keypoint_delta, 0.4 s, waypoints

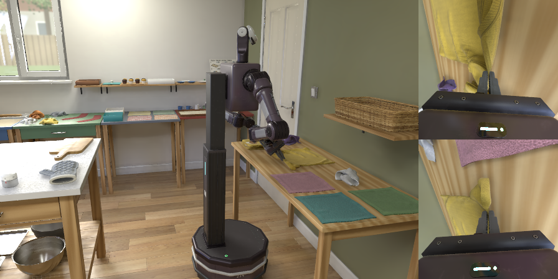R 446 616 1786, 58 81 13, -79 59 -17, 3. L 387 616 2052, 57 81 13, -79 59 -18, 3. Base. Camera 676, 0 27 96, 100 0 0

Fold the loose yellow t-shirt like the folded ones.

R496504497495505500502499501 L495505498503497502496503500 B500500500
